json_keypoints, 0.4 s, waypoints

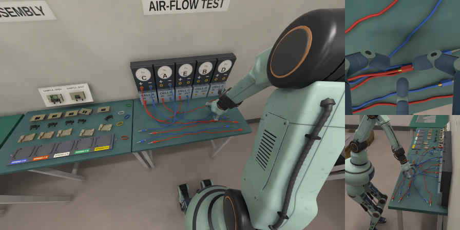R 459 -154 94, 41 -13 -90, -66 -72 -19, 33, tips 0 -26 133, 20 12 133, -20 12 133. Base. Head -10 54. Camera 46 197 693, 58 -10 -81, -17 -98 0
{"arm": {"points": [410.3, -138.0, 202.3, 476.5, -134.5, 98.8, 441.4, -172.6, 88.5], "thumb": [0.0, -26.4, 132.7], "index": [20.1, 11.7, 132.9], "middle": [-20.3, 11.9, 132.8]}, "base": [0.0, 0.0, 0.000], "head": [-0.175, 0.943]}

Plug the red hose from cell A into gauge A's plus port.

{"arm": {"points": [407.3, -106.3, 193.2, 473.4, -130.9, 93.5, 440.1, -161.3, 89.2], "thumb": [0.0, -22.1, 131.6], "index": [15.8, 9.7, 131.5], "middle": [-16.8, 9.9, 131.4]}, "base": [-0.1, 0.0, 0.000], "head": [-0.177, 0.940]}
